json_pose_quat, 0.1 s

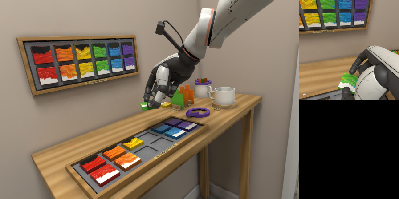R 553 93 111, 14 51 -85, 96 -26 0, 26, tips 24 33 155, 24 97 157, 9 64 89, -14 61 79, -31 60 72. Base. Camera 44 326 280, 87 -42 -26, -45 -89 -10
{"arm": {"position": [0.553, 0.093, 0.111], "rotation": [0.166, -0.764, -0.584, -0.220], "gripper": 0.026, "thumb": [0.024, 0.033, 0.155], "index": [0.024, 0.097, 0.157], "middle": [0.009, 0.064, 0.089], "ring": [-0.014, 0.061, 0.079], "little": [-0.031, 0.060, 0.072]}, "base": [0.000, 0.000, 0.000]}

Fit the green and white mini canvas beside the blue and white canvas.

{"arm": {"position": [0.529, 0.093, 0.111], "rotation": [0.184, -0.713, -0.645, -0.205], "gripper": 0.011, "thumb": [0.024, 0.041, 0.153], "index": [0.025, 0.090, 0.155]}}
